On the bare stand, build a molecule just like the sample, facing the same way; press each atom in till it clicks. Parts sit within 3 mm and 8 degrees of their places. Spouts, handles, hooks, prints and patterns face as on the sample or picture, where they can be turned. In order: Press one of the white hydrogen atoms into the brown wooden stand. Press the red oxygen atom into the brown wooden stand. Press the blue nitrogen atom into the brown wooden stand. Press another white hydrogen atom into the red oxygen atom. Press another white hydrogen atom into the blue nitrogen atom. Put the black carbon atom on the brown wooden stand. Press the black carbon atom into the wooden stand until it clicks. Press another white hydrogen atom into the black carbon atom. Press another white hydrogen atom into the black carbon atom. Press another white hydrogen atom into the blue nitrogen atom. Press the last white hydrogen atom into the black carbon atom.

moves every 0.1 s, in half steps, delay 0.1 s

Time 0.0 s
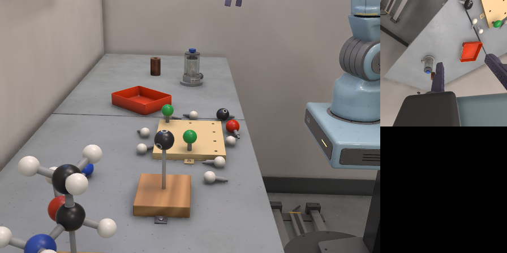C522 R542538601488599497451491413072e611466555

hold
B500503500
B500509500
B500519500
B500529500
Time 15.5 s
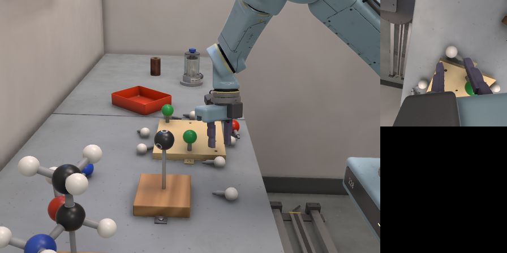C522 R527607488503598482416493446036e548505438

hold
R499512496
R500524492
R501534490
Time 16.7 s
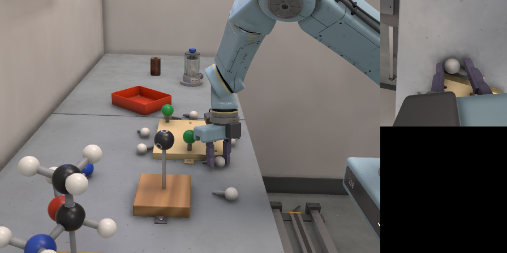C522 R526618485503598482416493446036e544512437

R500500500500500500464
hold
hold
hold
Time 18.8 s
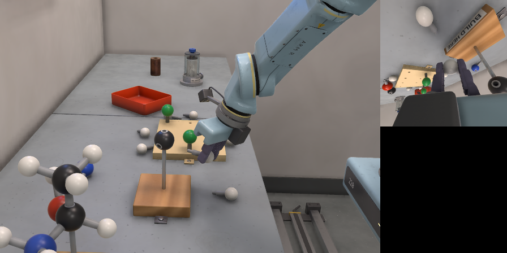C522 R514597451460590517436486424024e578497398

R478478475508496509500
R486490490
R494496498501498502500
hold
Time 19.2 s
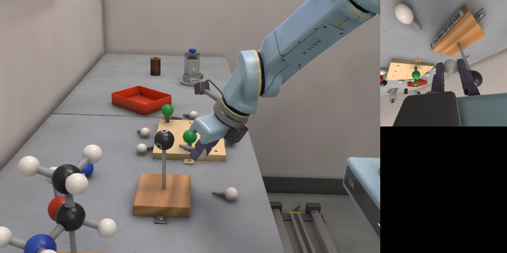C522 R510593447455587520439487422024e581497395

R500500500500500500500
hold
hold
R498500501
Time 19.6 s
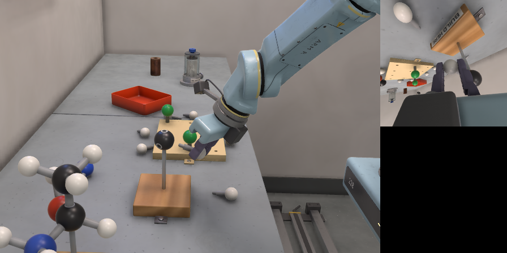C522 R510593447455587520439487422024e581497395

R494498500
R490496499
R487496501
R487496501
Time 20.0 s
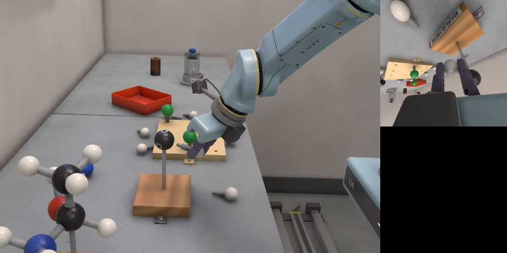C522 R509593447455587520439487422024e580497396

R487496501
R487496501
R487494501
R487494501
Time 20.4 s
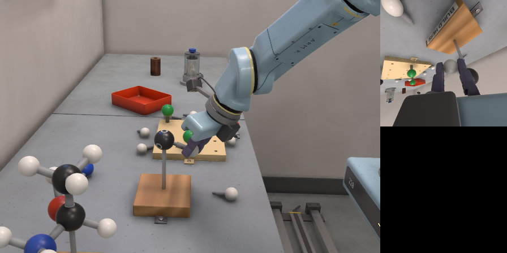C522 R506592447455587520440487421024e579498396

R487496501
R483494501
R479494500
R477492502
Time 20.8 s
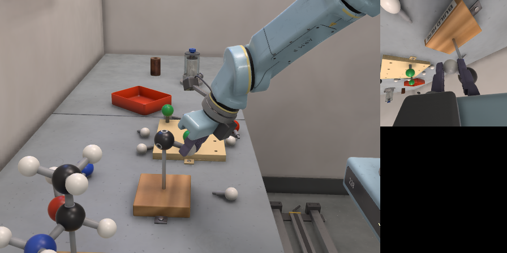C522 R505591447456587520440488421024e578499396

hold
R485496500
R496500501
R500500500
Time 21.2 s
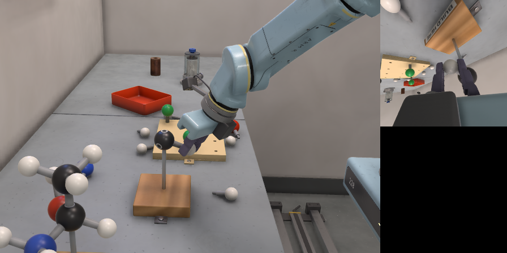C522 R505591447456587520440488421024e579498396

R504502501
hold
hold
R502502501500500500512
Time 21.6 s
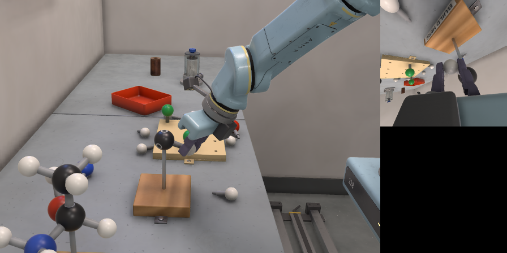C522 R505591447455587521440487421024e579498396

R500500500
R501498502
R505494504
R511484505
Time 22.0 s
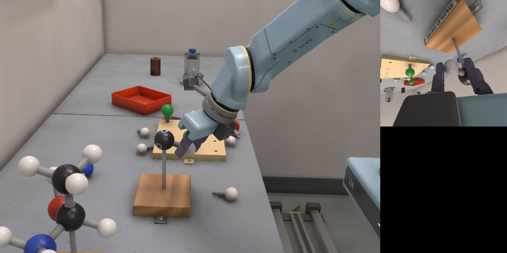C522 R505591448455587521440487421037e579498396

R516472511499500502512
R522458531501502504500
R526450555503502505500
R529448573504502507500
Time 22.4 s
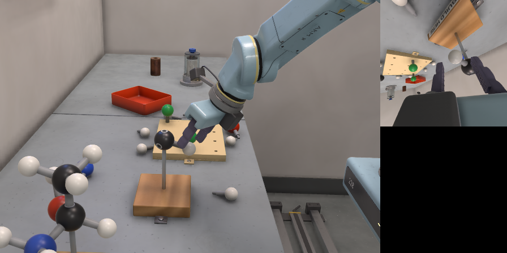C522 R509586451454586521439486422049e583493399

R528454583505504510500
R528466591507504512500
R525482595507504510500
R521502600507504510500e451524503
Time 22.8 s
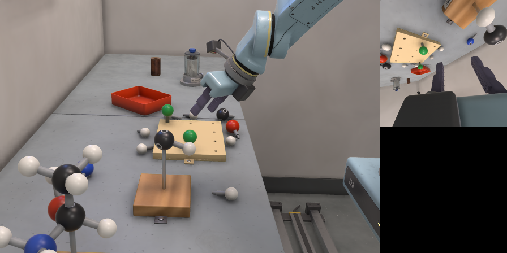C522 R516576471447581526439485423049e587482415

R516520596507504510500e418556480
R513536593509504513500
R515548594509504513500
R516556588507504510500
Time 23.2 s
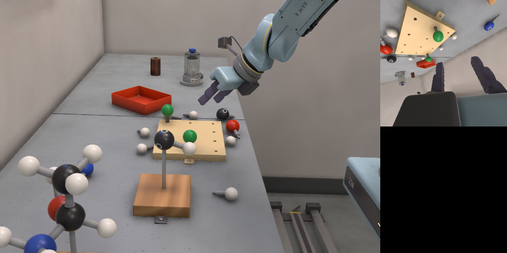C522 R520581491442574532437484424049e566495414

R519558585507502510500
R526558583507502512500
R532558578507504512500
R542556577507504512500
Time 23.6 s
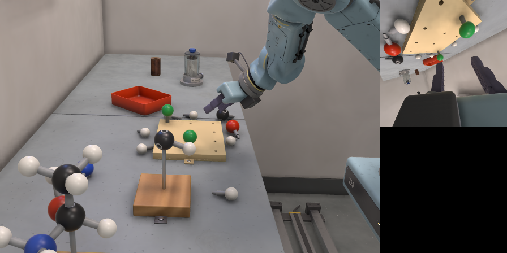C522 R525593510437567538437483425049e546512427

R549550575507504512500
R556546572507504512500
R561544570507502512500e457572621
R561538563505502512500e470566618
